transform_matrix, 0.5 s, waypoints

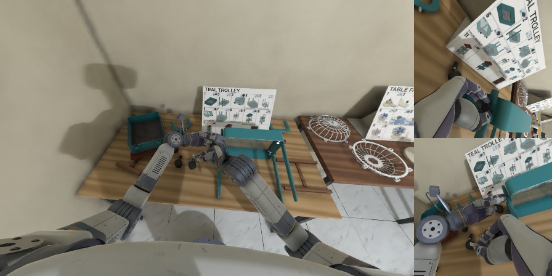R 439 65 190, 7 83 -56, 91 -29 -31, 0, tips 16 38 124, 17 52 126, 6 44 67, -10 42 59, -22 41 54. L 583 -9 160, -1 -100 -3, -75 -1 66, 14, tips 15 -31 124, 24 -60 125, 6 -61 125, -10 -43 55, -22 -42 50. Base. Head 5 49. Camera 127 7 679, 65 5 -76, 8 -100 0
right matrix: 0.415 0.907 0.073 0.439 0.482 -0.287 0.828 0.065 0.772 -0.308 -0.556 0.190; gripper: 0.000; thumb: 0.016 0.038 0.124; index: 0.017 0.052 0.126; middle: 0.006 0.044 0.067; ring: -0.010 0.042 0.059; little: -0.022 0.041 0.054
left matrix: 0.661 -0.750 -0.005 0.583 -0.023 -0.014 -1.000 -0.009 0.750 0.661 -0.027 0.160; gripper: 0.014; thumb: 0.015 -0.031 0.124; index: 0.024 -0.060 0.125; middle: 0.006 -0.061 0.125; ring: -0.010 -0.043 0.055; little: -0.022 -0.042 0.050
base: 0.000 0.000 0.000
head: 0.082 0.859

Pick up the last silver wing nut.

right matrix: 0.543 0.830 0.123 0.475 0.180 -0.258 0.949 0.018 0.820 -0.494 -0.290 0.210; thumb: 0.017 0.043 0.123; index: 0.018 0.048 0.125; middle: 0.006 0.044 0.068; ring: -0.010 0.042 0.060; little: -0.022 0.040 0.055
left matrix: 0.661 -0.750 -0.007 0.583 -0.025 -0.013 -1.000 -0.011 0.750 0.661 -0.027 0.160; gripper: 0.000; thumb: 0.016 -0.043 0.121; index: 0.023 -0.055 0.123; middle: 0.006 -0.055 0.123; little: -0.021 -0.041 0.051
head: 0.083 0.859
